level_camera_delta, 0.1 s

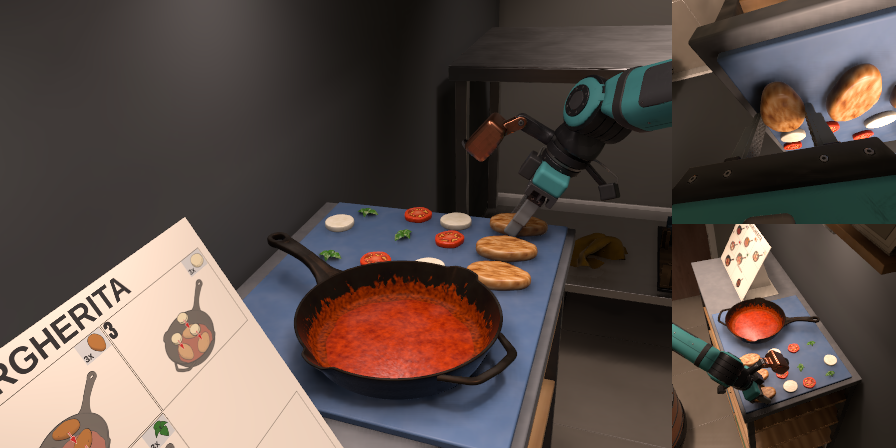R 259 486 953, -46 86 20, -40 0 -92, 52. Camera 518, -4 44 90, 100 8 0

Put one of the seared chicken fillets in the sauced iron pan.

R493475494500507500494
